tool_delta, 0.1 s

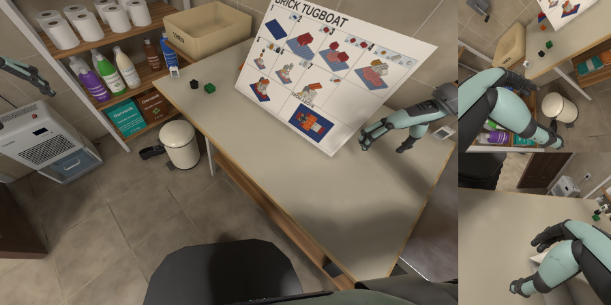R 359 325 227, 8 98 -19, -97 12 21, 57, tips 13 4 105, 17 75 106, 3 74 105. L -337 204 220, 0 100 0, -40 0 -92, 74, tips 12 4 105, 18 -83 106, 3 -82 105. Base. Camera 1334, 1 84 54, 100 -2 0

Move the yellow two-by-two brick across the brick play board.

R492469540506511514501t500500500i500500500m500500500 L500500500500500500501t500500500i500500500m500500500
